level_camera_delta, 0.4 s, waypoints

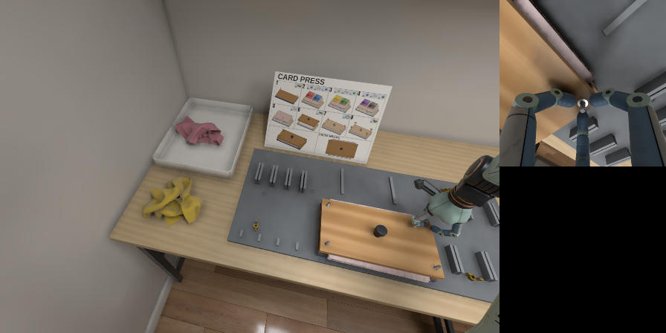R 541 672 298, 0 100 -1, 99 0 11, 23, tips 0 -20 132, 17 9 133, -17 10 133. Base. Camera 738, 0 79 61, 100 0 0

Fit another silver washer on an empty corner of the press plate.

R500470500500500500501t500499500i500500500m500501500 B500500500
